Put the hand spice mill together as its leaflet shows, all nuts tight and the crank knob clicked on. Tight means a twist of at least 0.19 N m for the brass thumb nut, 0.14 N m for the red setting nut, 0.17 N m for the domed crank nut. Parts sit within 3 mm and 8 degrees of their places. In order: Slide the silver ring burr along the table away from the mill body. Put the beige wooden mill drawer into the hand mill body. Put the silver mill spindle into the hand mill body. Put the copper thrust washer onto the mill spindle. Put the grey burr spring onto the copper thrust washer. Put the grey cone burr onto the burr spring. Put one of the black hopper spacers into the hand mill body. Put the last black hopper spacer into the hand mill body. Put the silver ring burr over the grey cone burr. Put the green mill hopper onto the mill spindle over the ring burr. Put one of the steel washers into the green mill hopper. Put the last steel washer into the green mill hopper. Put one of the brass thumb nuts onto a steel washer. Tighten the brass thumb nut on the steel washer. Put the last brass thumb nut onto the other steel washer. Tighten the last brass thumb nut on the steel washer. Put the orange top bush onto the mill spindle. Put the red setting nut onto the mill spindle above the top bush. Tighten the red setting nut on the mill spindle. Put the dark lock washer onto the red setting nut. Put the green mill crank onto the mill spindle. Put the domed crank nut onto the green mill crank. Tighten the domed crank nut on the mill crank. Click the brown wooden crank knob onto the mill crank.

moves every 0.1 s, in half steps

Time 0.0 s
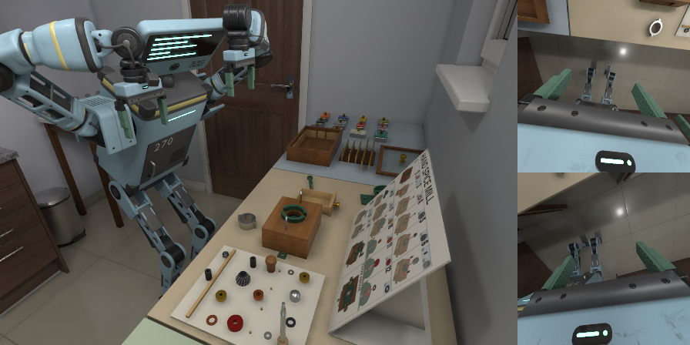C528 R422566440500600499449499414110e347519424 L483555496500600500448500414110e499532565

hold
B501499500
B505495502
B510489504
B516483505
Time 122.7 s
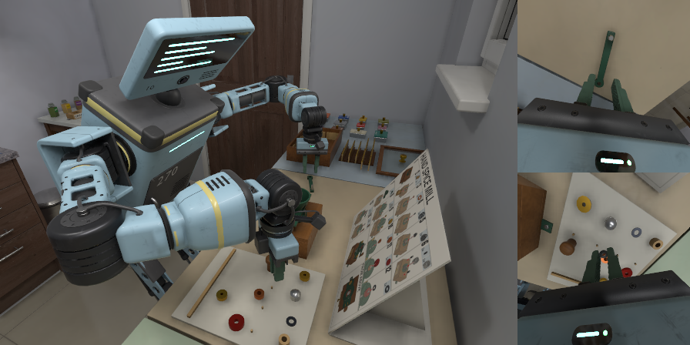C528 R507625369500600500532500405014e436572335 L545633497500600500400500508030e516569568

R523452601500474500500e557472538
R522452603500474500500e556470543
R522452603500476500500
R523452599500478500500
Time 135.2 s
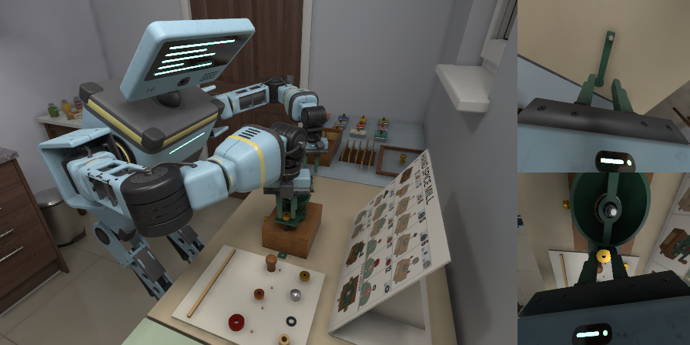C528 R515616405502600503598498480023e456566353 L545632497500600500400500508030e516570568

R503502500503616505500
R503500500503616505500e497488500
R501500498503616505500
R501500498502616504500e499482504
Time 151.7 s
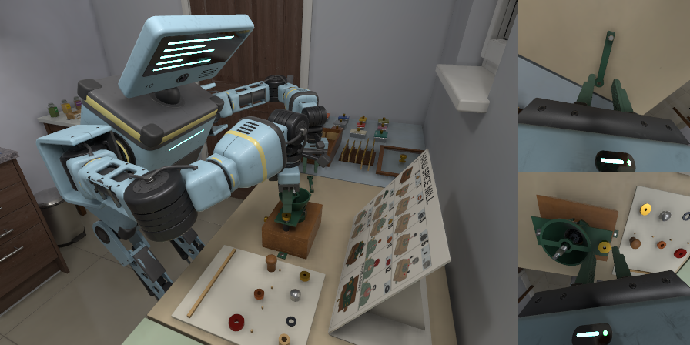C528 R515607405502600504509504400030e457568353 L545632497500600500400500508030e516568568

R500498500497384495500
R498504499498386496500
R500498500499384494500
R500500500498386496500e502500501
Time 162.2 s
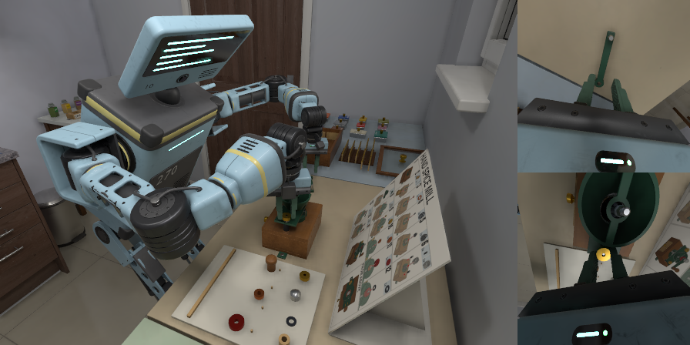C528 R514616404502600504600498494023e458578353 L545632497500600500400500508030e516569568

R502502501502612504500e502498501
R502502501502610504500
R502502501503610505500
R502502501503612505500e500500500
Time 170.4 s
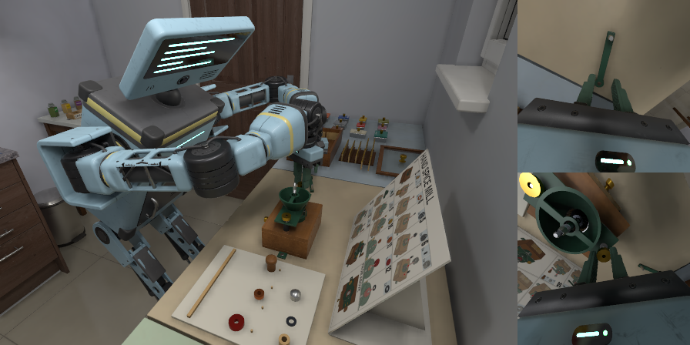C528 R528611436501600500445501584023e474567383 L545632497500600500400500508030e516569568

hold
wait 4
R500506497
R500514497
R498516499
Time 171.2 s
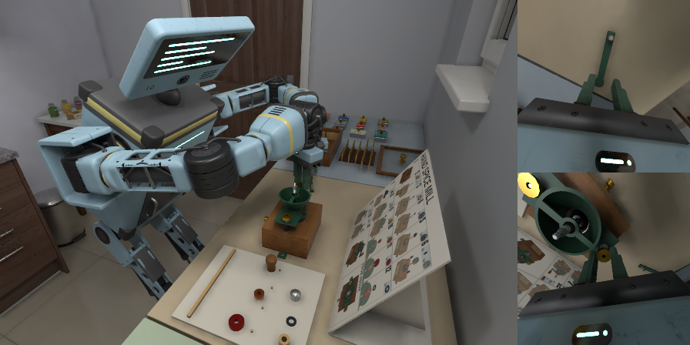C528 R528612435501600500446501584023e474568382 L545632497500600500400500508030e516569568

R500514500501500498500
R500514500
R500512500
hold
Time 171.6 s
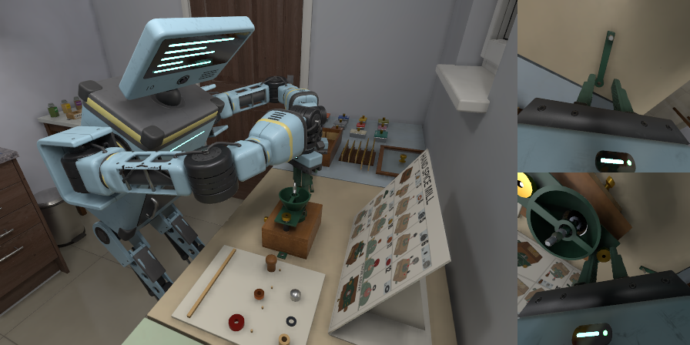C528 R528615435501600500446500584023e474570382 L545632497500600500400500508030e516569568

R500502500
hold
hold
R500500500497546503500
R500502500495594503500e503490513
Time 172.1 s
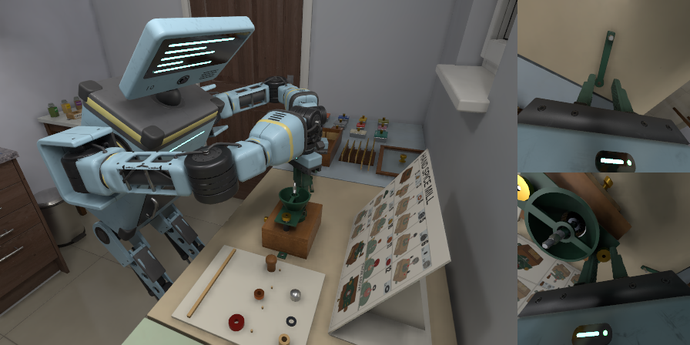C528 R528615436501600500456500590023e474570382 L545632497500600500400500508030e516569568

R500502500493616502500
R502502501493616499500
R502502501494616498500e501494508
R503500500495616496500
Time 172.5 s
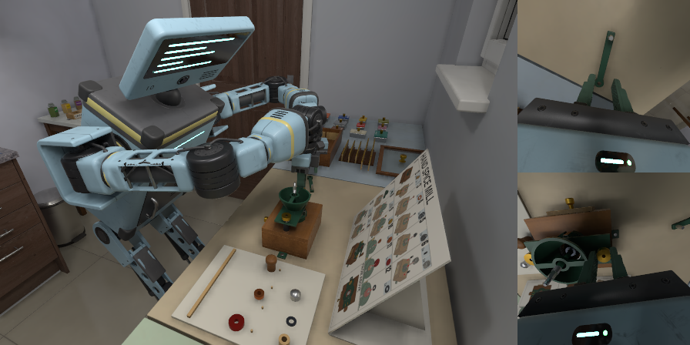C528 R528615436498600497539503592023e475568384 L545632497500600500400500508030e516569568

R503500500495616496500
R503500500497616495500e500490503
R503500500497616495500
R501500498498616496500
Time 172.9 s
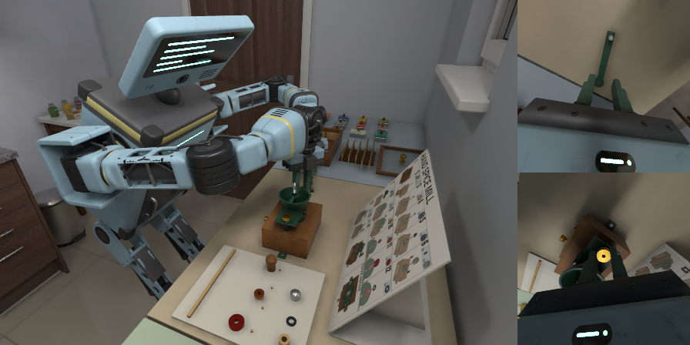C528 R528615436498600496595503531023e475567385 L545632497500600500400500508030e516569568

R501500498498616496500e500496500
R501500498497616495500
R503500497497616495500e497490497
R503500497497616495500
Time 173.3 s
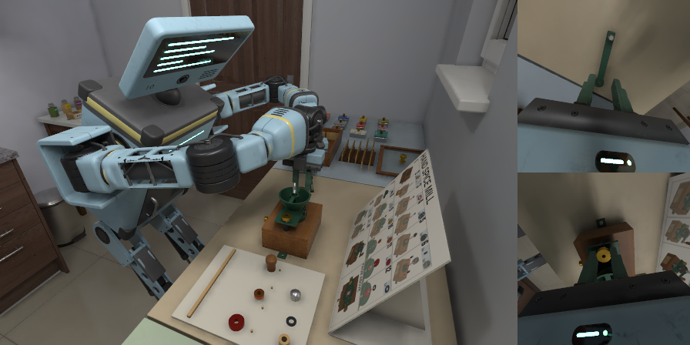C528 R529615436498600496586500450023e474566385 L545632497500600500400500508030e516569568

R503500497497618495500
R503500497497616495500e497492497
R501502496497616495500
R501502496495616493500e498486499
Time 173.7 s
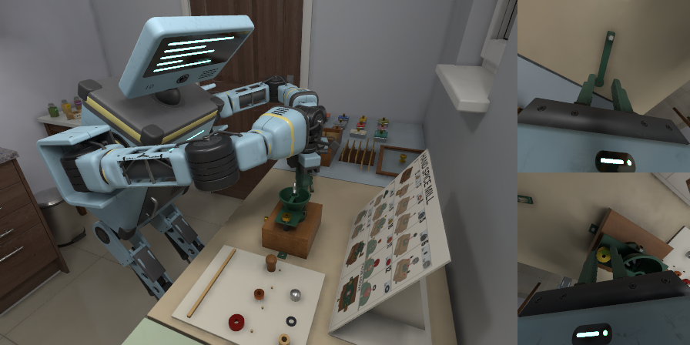C528 R529615436498600497518497402023e474565385 L545632497500600500400500508030e516569568

R500502497497616495500
R500502497497616495500
R500502497495616496500e499490502
R500502497495616496500
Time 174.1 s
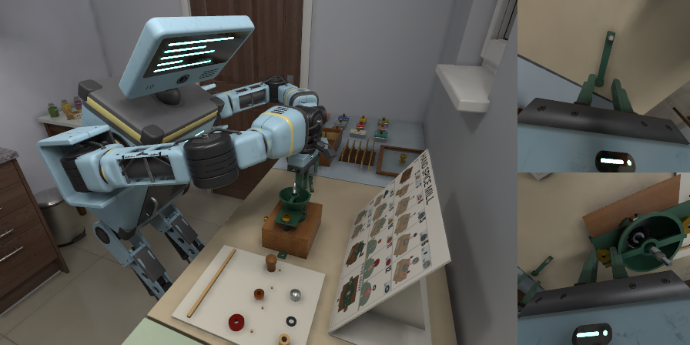C528 R529615436499600497438497421023e474563385 L545632497500600500400500508030e516569568

R500502497495616496500
R500502497498618496500e496486502
R498502499498616496500
R498502499497608495510
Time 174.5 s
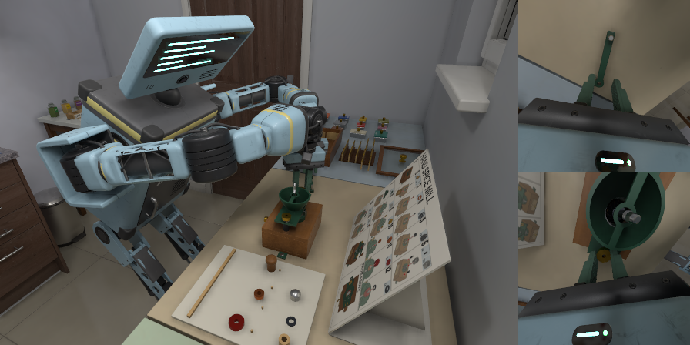C528 R528615435498600497400498495023e473561385 L545633497500600500400500508030e516569568

R498502499497568497507
R500500500498526499500
hold
hold
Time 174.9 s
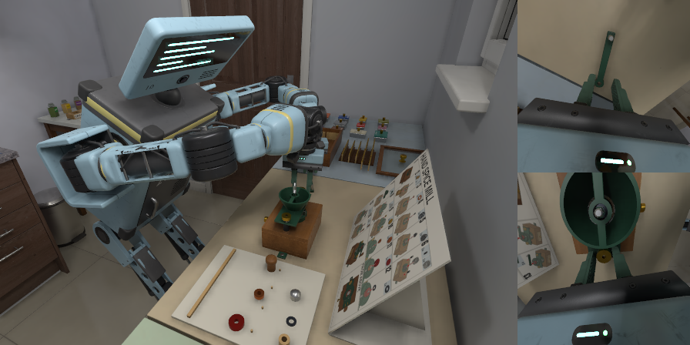C528 R528616435498600496403500526030e473560385 L545632497500600500400500508030e516569568

hold
R500476500502454501500e497488500
R502456501502406504500e496482505
R502456501502388504500e499490504
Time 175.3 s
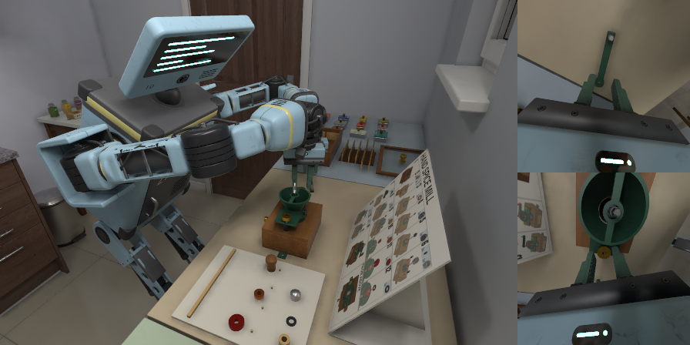C528 R529611435499600496400499493030e473558386 L545632497500600500400500508030e516569568

R500474500502386504500e502496504
R501486498502384504500
R500496500502386504500
R500500500501384506500
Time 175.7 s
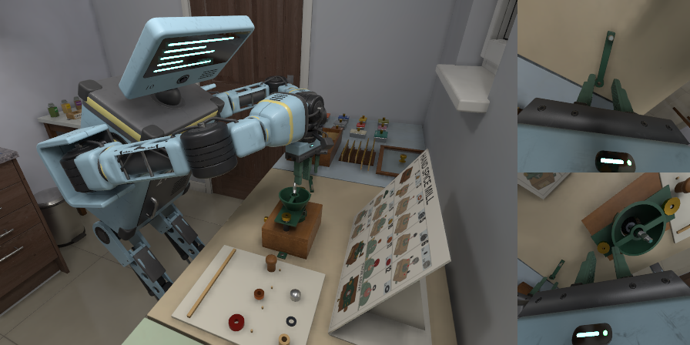C528 R529607435499600496439496421030e473559386 L545632497500600500400500508030e516569568

R498500499501384506500e501510498
R500500500502384504500
R500500500502386504500e500506497
R500502500502386504500
